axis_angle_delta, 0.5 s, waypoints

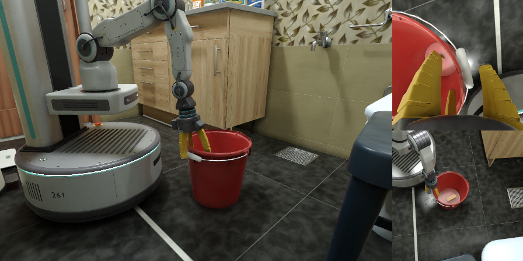R 449 -114 244, 16 -5 -99, -68 -73 -8, 80. Camera 503 -894 601, -6 94 -32, 100 6 -1

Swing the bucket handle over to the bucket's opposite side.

position: 0.6 -0.2 -4.0; rotation: 0.41 -0.91 0.04 0.2; gripper: 7.9
